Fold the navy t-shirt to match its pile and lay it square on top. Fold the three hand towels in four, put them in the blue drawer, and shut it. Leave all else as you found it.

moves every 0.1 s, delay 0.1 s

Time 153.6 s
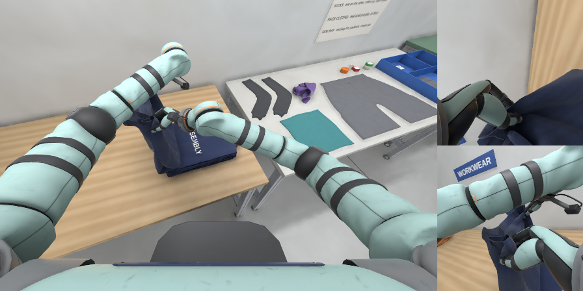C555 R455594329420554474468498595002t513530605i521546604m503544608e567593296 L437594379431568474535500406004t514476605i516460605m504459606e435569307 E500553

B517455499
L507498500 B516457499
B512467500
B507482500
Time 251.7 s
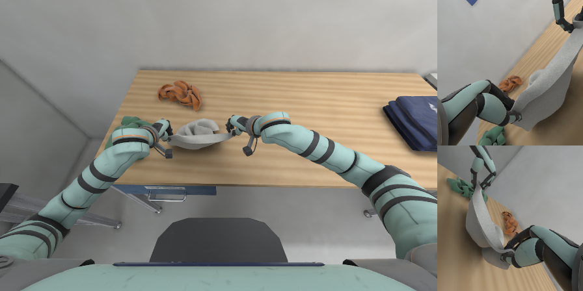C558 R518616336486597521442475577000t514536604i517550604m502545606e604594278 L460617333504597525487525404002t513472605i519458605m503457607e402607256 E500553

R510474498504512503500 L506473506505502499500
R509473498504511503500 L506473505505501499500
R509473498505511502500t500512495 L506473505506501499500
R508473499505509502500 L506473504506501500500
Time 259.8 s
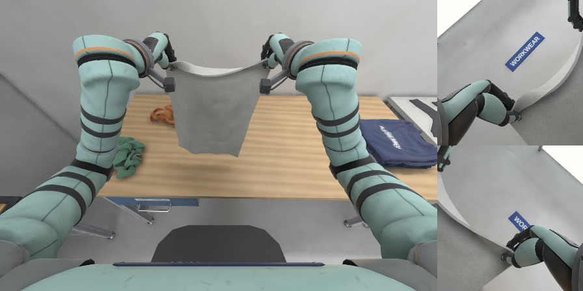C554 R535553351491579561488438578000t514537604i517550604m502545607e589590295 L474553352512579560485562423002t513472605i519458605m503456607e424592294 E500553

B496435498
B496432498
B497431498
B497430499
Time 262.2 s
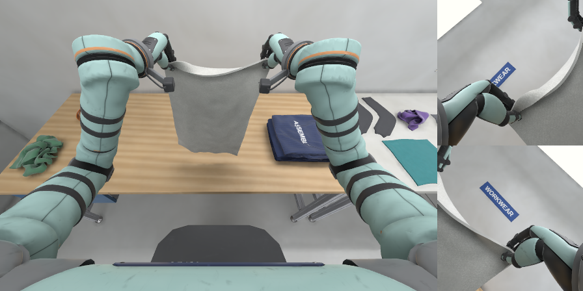C554 R535553351491579561488438578000t514537604i517550604m502545607e589589295 L474553353512579561485562423002t513472605i519458605m503456607e424592295 E500553

hold
hold
hold
hold
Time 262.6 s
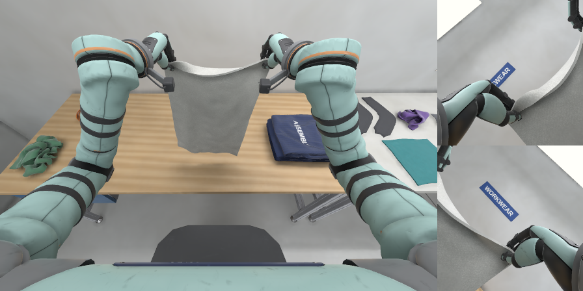C554 R535553351491579561488438578000t514537604i517550604m502545607e588589295 L474553352512579561485562423002t513472605i519458605m503456607e424592295 E500553

hold
hold
hold
hold
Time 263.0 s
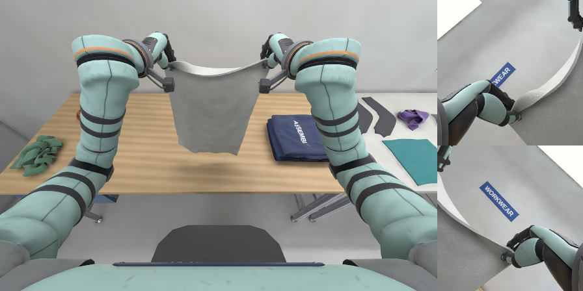C554 R535553351491579561488438578000t514537604i517550604m502545607e588589295 L474553352512579561485562423002t513472605i519458605m503456607e424592295 E500553

hold
R500499493499500500500 L499499493499500500500
R501499487498500499500 L499499486498500501500
R501500481496499499500 L499500479496499501500
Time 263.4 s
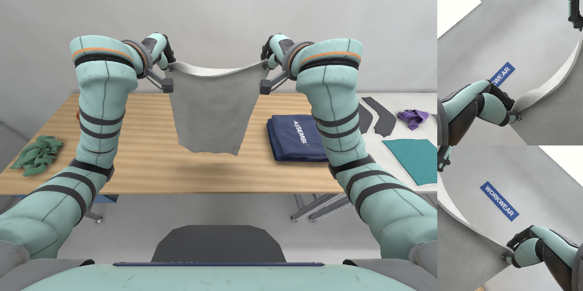C554 R535553350491579560488439578000t514537604i517550604m502545607e588590295 L474553351512579560485561422002t513472605i519458605m503456607e424592294 E500553

R501503477494499499500 L498503474494499501500
R502508477492499499500 L498508474492499502500
R501512480491499499500 L499513477492499502500
R500518486493499499500 L500518485493499501500
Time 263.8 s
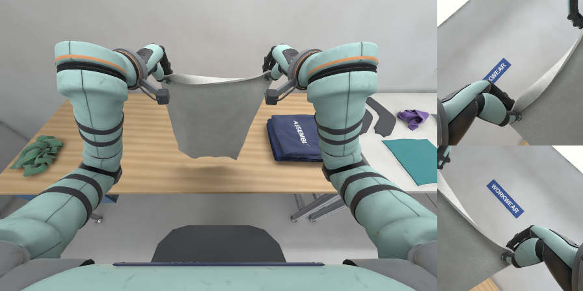C554 R536556341491585552485447584000t514537604i518550604m502545607e585592295 L473556341509585552485553417002t513472605i519458605m503456607e428595294 E500553

R500523493495500499500 L500523493494499501500
R500523503495500498500 L500523503495500501500
R500520512496500499500 L499520512496500501500
R500517518497500500500 L499517518497500501500
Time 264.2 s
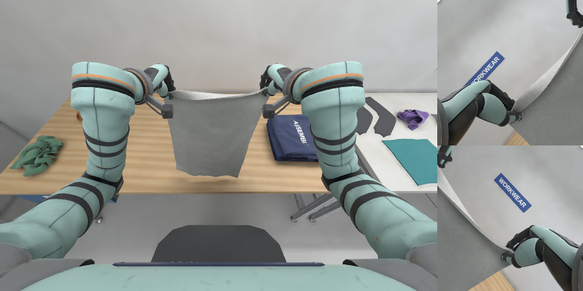C554 R536566340492589545484454587000t514537604i518550604m502545606e585597291 L473567340508589545485546412002t513472605i519458605m503456607e428600290 E500553

R500515521497500499500 L500514521497500501500
R500515522497500499500 L500514522
R500515522498500500500 L500515521498500500500
R500515521499500500500 L499515521498500500500
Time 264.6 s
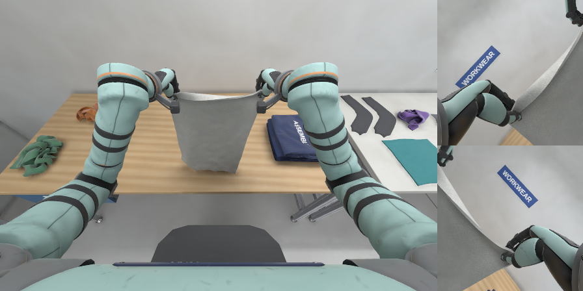C554 R536574349493591540484459590000t514537604i518550604m502545606e588598289 L473574349507591541485542410002t513472605i519458605m503456607e424600288 E500553

R500514520498500500500 L499515521498500500500
R500514521498500500500 L500515521498500500500
R500514522499500500500 L500515521
R500515522499500500500 L500515521499500500500
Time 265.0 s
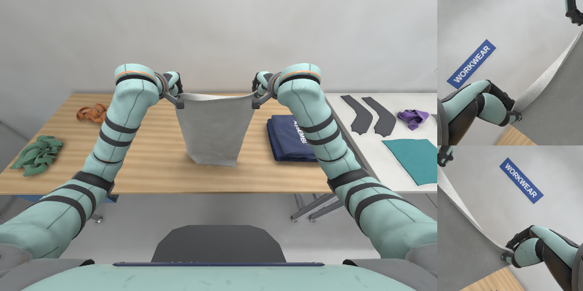C554 R536582359493593537484462591000t514537604i518550604m502545606e589598289 L473582359506593537485538409002t513472605i519458605m503456607e423600288 E500553

R500515521498500500500 L500515521498500500500
R500515520498500500500 L500515521498500500500
R500516520498500499500 L500515520498501500500
R500516520 L500515520499501500500
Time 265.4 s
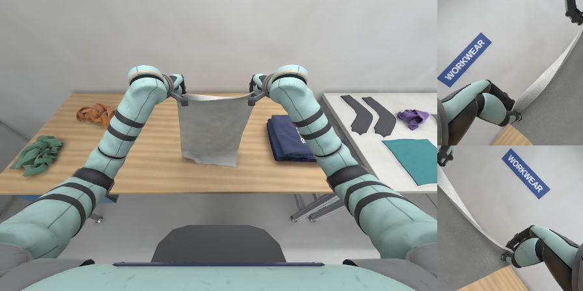C554 R536589369494594534483466592000t514537604i518550604m502545606e588597290 L473590368506594534485535407002t513472605i519458605m503456607e423599289 E500553

R500516520499500500500 L499517520499500500500
R500517519 L500517519499500500500
R500517519499500500500 L500517519499500500500
R500517519 L500517519499500500500
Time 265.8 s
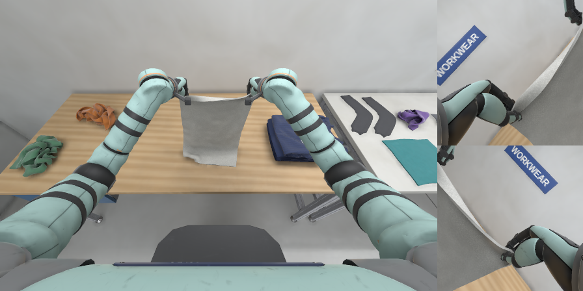C554 R536598378495595532483468593000t514537604i518550604m502545606e586596291 L472598378506595532484532407002t513472605i519458605m503456607e424597290 E500553

R500517519500500500500 L500517518499500500500
R500518518499500500500 L500517518
R500518518499500500500 L501518518499500501500
R500518518499500500500 L501518518
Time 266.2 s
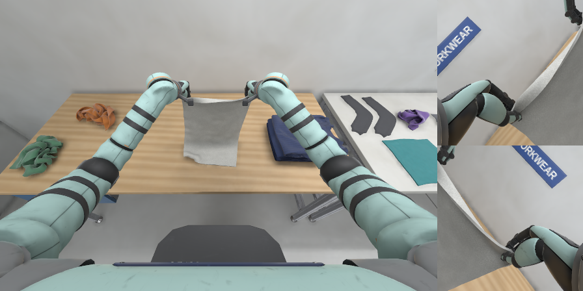C554 R536607386495595529483470594000t514537604i518550604m502545606e584594293 L472607386505595530484530406002t513472605i519458605m503456607e426596293 E500553

R500518518499500500500 L500518517499500500500
R500518517 L500518517
R499518517499500500500 L500518517499500500500
R499519517499500500500 L501519517499500500500
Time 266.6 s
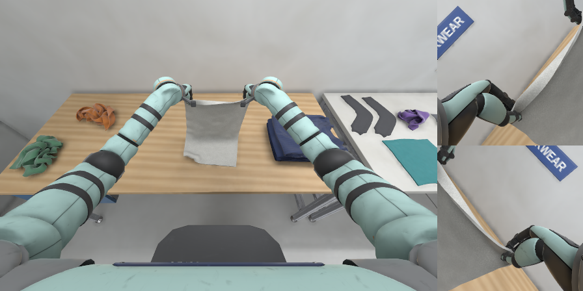C554 R536616395495596527483472595000t514537604i518550604m502545606e579592296 L472616394505596527484528405002t513472605i519458605m503457607e430593296 E500553

R500519516499500500500 L501518516499500500500
R500514513 L500515513
R500508509 L500510508500500500500
R500503503 L501503503
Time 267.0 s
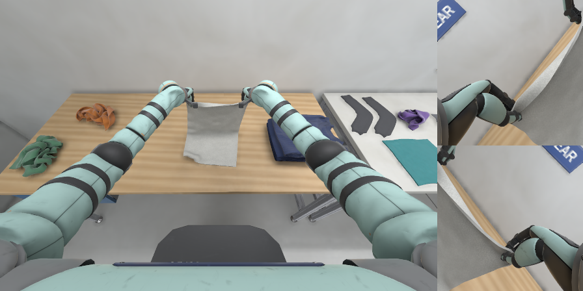C554 R536624401495597525483474595000t514537604i518550604m502545606e573587300 L472624401505597526484526405002t513472605i519459605m503457607e436589299 E500553

R500499499
hold
hold
hold
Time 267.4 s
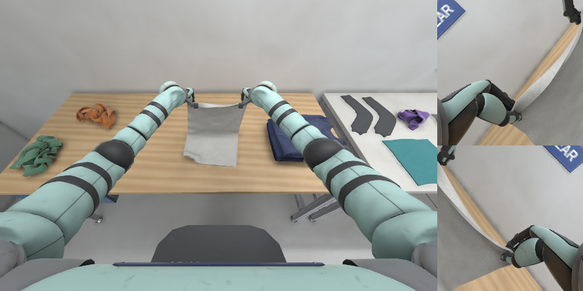C554 R535625402495596526483474595000t514537604i518550604m502545606e572587301 L472625402504597526484526405002t513472605i519459605m503457607e438588300 E500553

hold
hold
hold
hold
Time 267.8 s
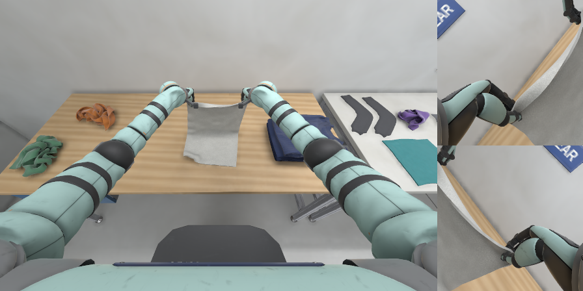C554 R535625402495596526483474595000t514537604i518550604m502545606e572587301 L472625402504597526484526405002t513472605i519459605m503457607e438588300 E500553

hold
hold
hold
R498502497501501500500 L498503500501501500500
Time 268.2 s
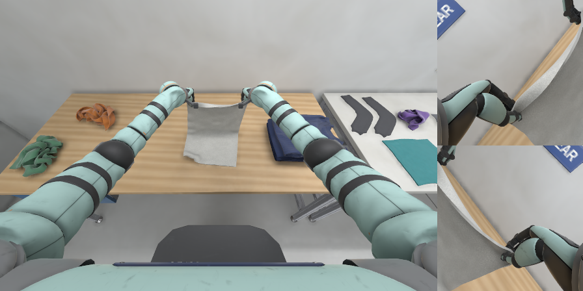C554 R535625402495596526483474595000t514537604i518550604m502545606e572587301 L472625402504597526484526405002t513472605i519459605m503457607e438588300 E500553

R495507495503502500500 L496508500503501500500
R492511492505503500500 L494512500506501499500
R491514489507504501500 L493516499507502498500
R491515486508504501500 L493517497508502498500
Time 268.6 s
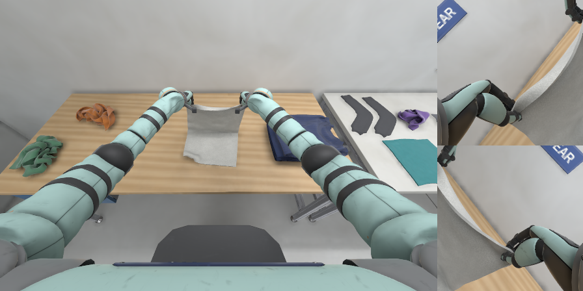C554 R533629400496595531486469594000t514537604i518550604m502545606e571590299 L471630403506595531483532407002t513472605i519458605m503457607e437589299 E500553

R491514485508504501500 L493517495508502498500
R492512482507503501500 L494515490507502499500
R494511480506502501500 L495513485505502499500
R495510480505502500500e502517483 L497511482505501499500
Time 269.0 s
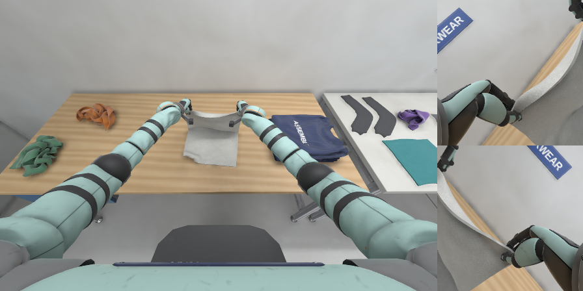C554 R530636394496591542491458590000t514537604i518550604m502545606e570600291 L468638401509591541480542411002t513472605i519458605m503456607e434595295 E500553

R496509480505502500500 L497510481505501499500
R496509479505502501500 L497510481505501498500
R496510480505502501500 L496511481505501499500
R496512481505502500500 L496512483505501499500
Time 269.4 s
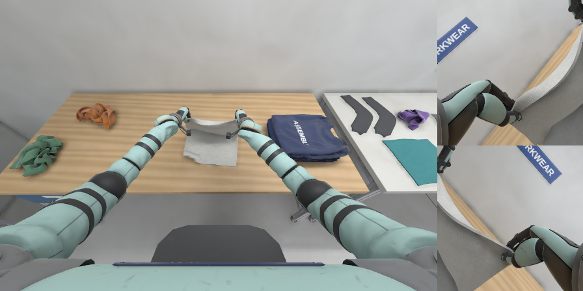C554 R528640386497587548495451587000t514537604i518550604m502545606e571609282 L466643393511587547480548415002t513472605i519458605m503456607e430604286 E500553

R495513482504501500500 L497513485504501499500
R496513483504501500500 L497513486504501499500
R496514483504502500500 L497512486504501499500
R496515483504502500500 L497512486504500499500
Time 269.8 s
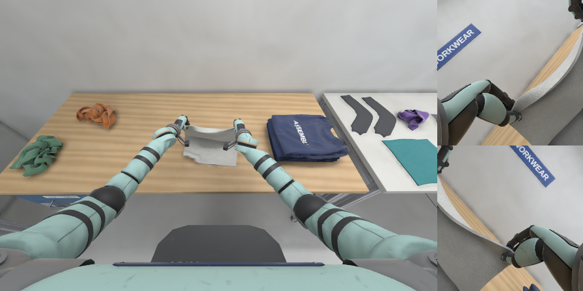C554 R526646379498584554497446584000t514537604i518550604m502545606e569615274 L465649387513584552479554418002t513472605i519458605m503456607e429610278 E500553

R497514483504501500500 L496512486504500499500
R496514483504501500500 L497513486504501499500
R497515484504501500500 L498513486504501499500
R497515484503501500500 L497513486504500499500
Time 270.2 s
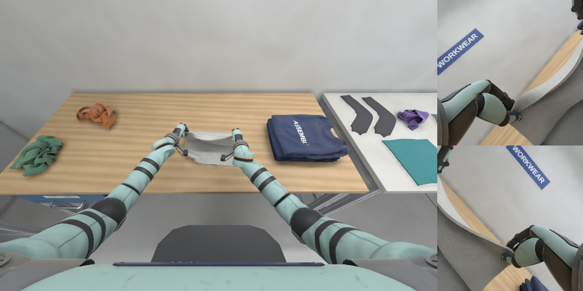C554 R524653372499581559498441581000t514537604i518550604m502545607e565619266 L463655382515581557480559422002t513472605i519458605m503456607e430615272 E500553

R497515484503501500500e497504489 L497513486503500499500
R497515484503501500500 L498514486503500499500
R498515484503501500500 L498514487503500499500
R499515484503500500500 L498513487503500500500
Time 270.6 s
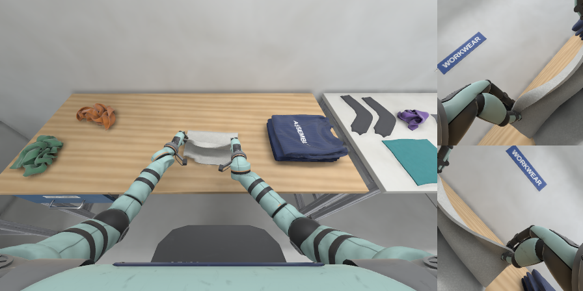C554 R522661365500578563499437578000t514537604i518550604m502545607e564622261 L462662376516578561481563425002t513472605i519458605m503456607e432619266 E500553

R499515485503500500500 L498514486502500500500
R499515485502500501500 L499514486502500499500
R498515485502500501500 L499513487502500499500
R499512488502500500500 L499510489502500500500
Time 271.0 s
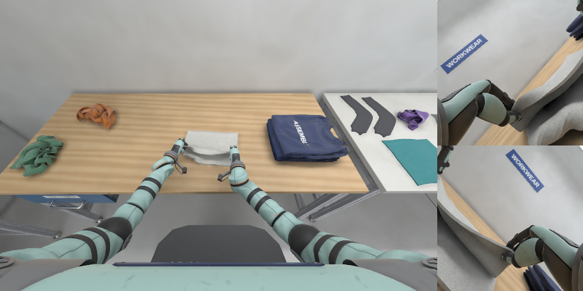C554 R522668359500575566500434575000t514537604i518550604m502545607e563623257 L461668370517576563481566427002t513472605i519458605m503456607e435621261 E500553

R500508491 L499507492502500500500
R500504495 L500503496
hold
L500499499
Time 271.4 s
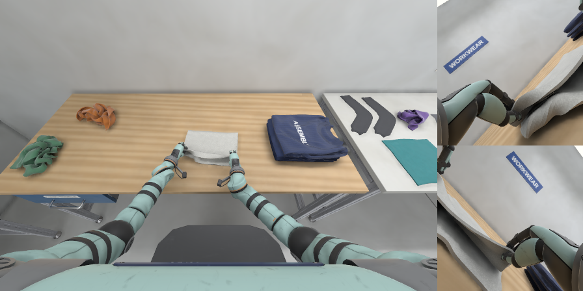C554 R521671356500575567500433575000t514537604i518550604m502545607e563624256 L461671368517574565481567428002t513472605i519458605m503456607e436622260 E500553

hold
R501498499
hold
R500501497 L500500497
R500505494 L500504494
R500507493 L500506493
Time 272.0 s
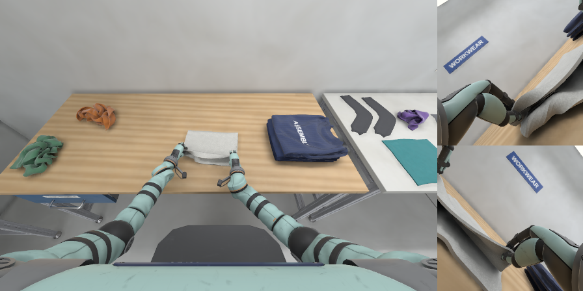C554 R521672356500575567500433575000t514537604i518550604m502545607e563624256 L461672368517574565481567428002t513472605i519458605m503456607e436622259 E500553

R499508492 L500507492
R499506493 L500505493
L500502496
hold
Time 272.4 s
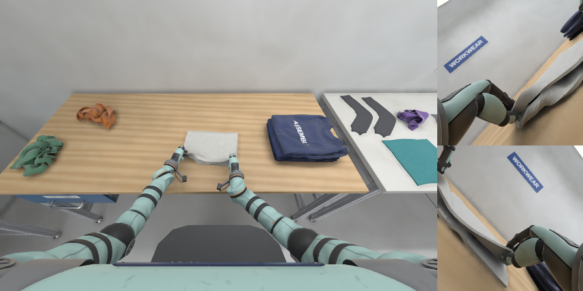C554 R521675353500575567500433575000t514537604i518550604m502545607e562624255 L461675365517574565481567428002t513472605i519458605m503456607e437623258 E500553

hold
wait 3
R501498500
hold
hold
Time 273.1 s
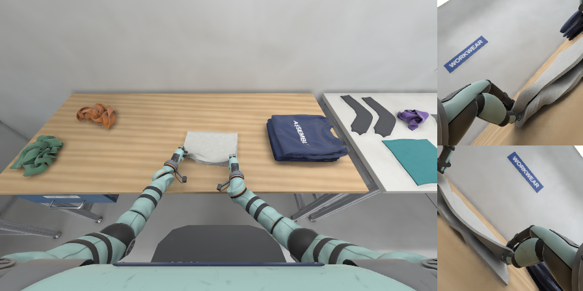C554 R521676353500575567500433575000t514537604i518550604m502545607e562624255 L461676365517574565481567428002t513472605i519458605m503456607e437623258 E500553

hold
Rt500509496i500497499m501494497 Lt501483494i498509496m501506496
Rt499498499i500502500m501502498 Lt500494498i499496501m500497498
Rt499485501i500508501m501510499 Lt500506499i500486501m500487499
Rt498481501i500510501m501514499 Lt500510499i500482500m500485499
Rt498482501m501514500 Lt500511499i500483498m501487499
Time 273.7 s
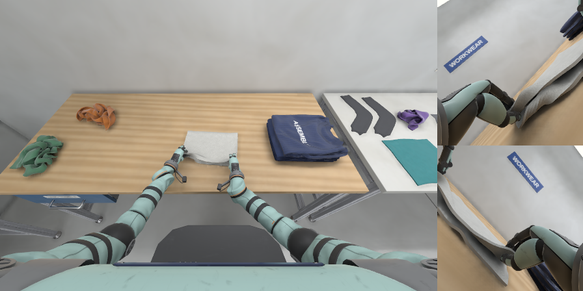C554 R521676353500575567500433575009t514531604i518554605m503550605e562624255 L461676365517574565481567428011t513473605i518451607m503449606e437623258 E500553

Rt499490500m500508500 Lt500507500i500490499
Rt500497500m500503500 Li500496500m500497500
hold
Li500501500
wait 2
R500498498 L500498498
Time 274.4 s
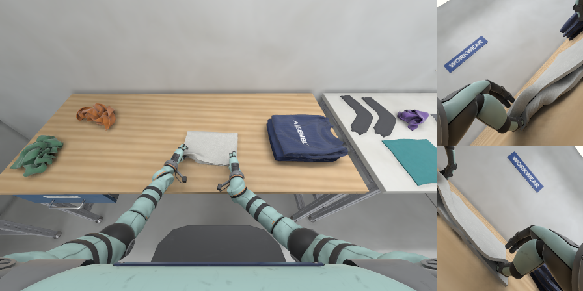C554 R521676353500575567500433575030t512518605i518561605m504561605e562624255 L461676365517574565481567428030t513482604i518439605m503439605e437623258 E500553

hold
R500499498 L500498498
R500499498 L500498498
R501498498 L500498498
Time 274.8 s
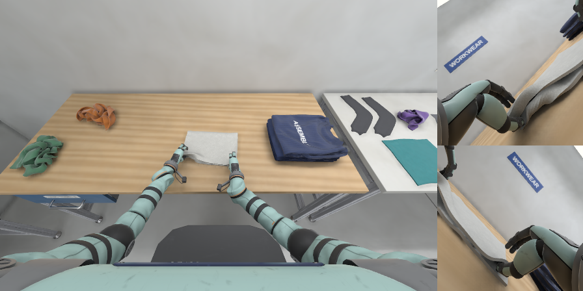C554 R521676353500575567500433575030t512518605i518561605m504561605e562624255 L461675364517574565481567428030t513482604i518439605m503439605e437623257 E500553

R501498498
L500498498
hold
hold
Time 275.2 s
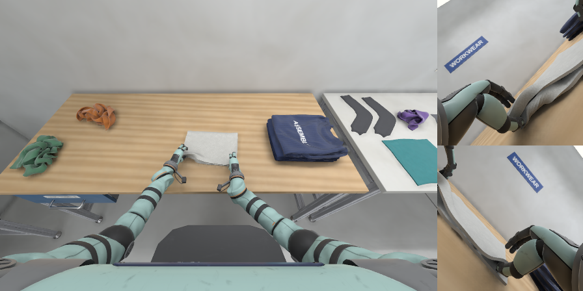C554 R521675352500575567500433575030t512518605i518561605m504561605e562624254 L460675364517574565481567428030t513482604i518439605m503439605e436623257 E500553

hold
R500498493 L500498494
R500497487 L499496488
R501495481501500500500 L498495482
R502494476500500500500 L496493478500500500500
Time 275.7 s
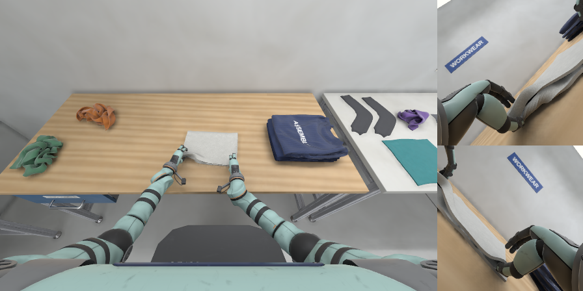C554 R521675349500575566500434575030t512518605i518561605m504561605e563625251 L460675361517574565481567428031t513482604i518439605m503439605e436624253 E500553

R504492477497497499500 L494490478497502501500
R505489480494494499500 L492488480494504502500
R507487483492493499500e524500483 L491487482492505503500
R509484486491492499500e529498489 L491485483492506503500
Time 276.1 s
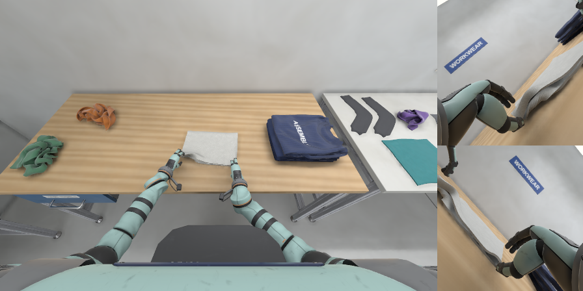C554 R522672340498578563496437578030t512518605i518561605m504561605e568627241 L457671353517578561478563426031t513482604i518439605m503439605e427624244 E500553

R511482488491492499500e532496494 L490482485492506503500
R512480489492492499500 L489481486491506503500
R512479491492492499500 L488480488491506502500
R512479493492492499500 L488479490492505502500
